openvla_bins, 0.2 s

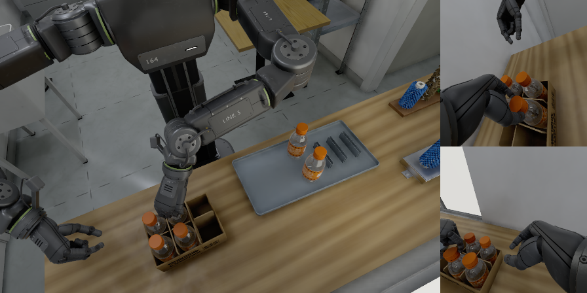R -263 200 537, 66 18 73, 40 74 -54, 6, tips 13 26 104, 13 52 105, 5 37 62, -8 34 56, -18 33 50. L -117 151 616, 6 56 83, 40 -77 49, 16, tips 12 -19 105, 13 -58 106, 5 -36 57, -8 -35 50, -18 -34 46. Base. Camera 1610, -9 -55 -83

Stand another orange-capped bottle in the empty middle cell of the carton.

128 128 128 128 128 128 20 128 128 128 128 128 128 128 128 128 128 128 128 128 128 128 128 128 128 128 128 128 45 128 132 129 127 123 129 128 128 128 128 128 128 128 128 128 128 128 128
